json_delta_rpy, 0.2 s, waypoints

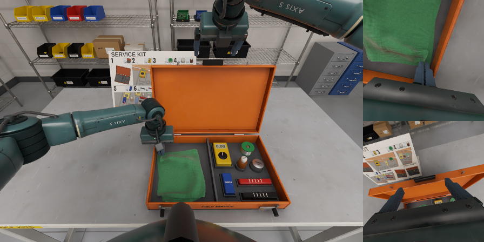R 629 -104 369, 57 0 -82, 1 -100 1, 105. L 502 79 31, 0 -4 -100, 0 100 -4, 2. Base. Head 0 43. Camera 112 0 557, 73 0 -68, 0 -100 0

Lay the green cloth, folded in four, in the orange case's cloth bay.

{"left": {"grip": 0.13}, "base": {"forward": 0.0, "left": 0.2, "turn_left": 0.0}}
